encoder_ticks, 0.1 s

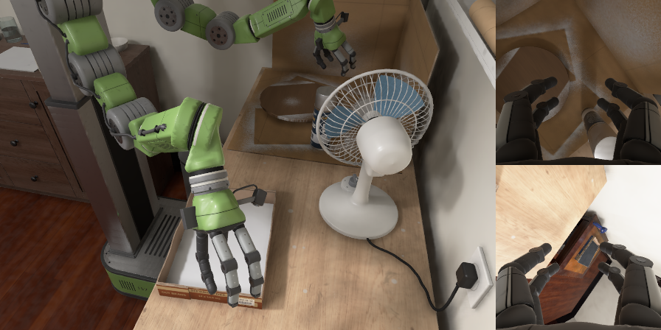R joints 36 16 36 71 134 99 154, 557 -623 247, 35 -58 -74, 59 -47 65, 72, tips 18 -48 147, 18 40 147, -18 40 147, -18 -40 147. L joints -6 21 42 58 114 129 -84, 667 218 234, 31 30 -90, 79 -61 7, 72, tips 18 48 147, 18 -40 147, -18 -40 147, -18 40 147. Torso joints 753. Camera 663 -901 746, -20 73 -65, 97 24 -2
2455,2225,2461,2851,3572,3176,3799,72,18,-48,147,18,40,147,-18,40,147,-18,-40,147,1980,2292,2521,2703,3347,3513,1088,72,18,48,147,18,-40,147,-18,-40,147,-18,40,147,753

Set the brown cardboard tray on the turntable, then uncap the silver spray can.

2413,2176,2421,2888,3529,2997,3777,54,18,-39,147,18,28,147,-18,28,147,-18,-28,147,1904,2340,2412,2712,3297,3341,1319,54,18,39,147,18,-28,147,-18,-28,147,-18,28,147,753
